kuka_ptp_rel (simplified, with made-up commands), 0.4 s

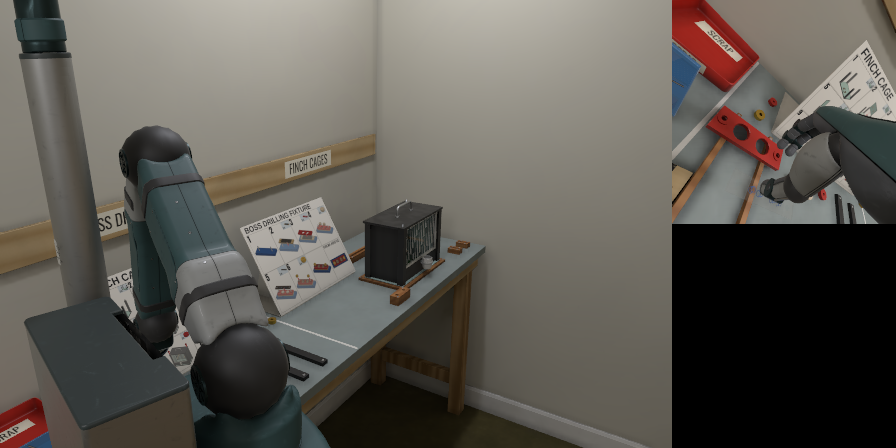R joints -85 44 120 -20 -12, 94 511 106, 13 1 -99, -9 100 -1, 46, tips 15 16 125, 21 77 126, 4 77 125. Torso joints 740. Base. Camera -205 -532 798, 58 75 -31, 78 -62 -2

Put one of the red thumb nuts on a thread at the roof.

GRIP(45.8)
SET_base({forward -27.0, left 0.2, turn_left -0.76})
